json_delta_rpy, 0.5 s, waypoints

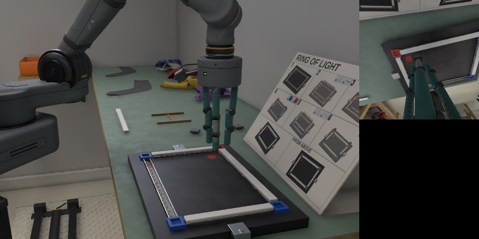R 309 -436 81, 1 -1 -100, -25 -97 0, 35. Base. Camera -425 -749 381, 83 47 -30, 50 -87 0

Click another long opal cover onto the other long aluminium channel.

{"arm": {"position": {"x": 80.9, "y": 187.4, "z": 0.0}, "rotation": {"roll": 0.3, "pitch": 0.3, "yaw": 0.0}}, "base": {"forward": 0.0, "left": -0.1, "turn_left": 0.0}}
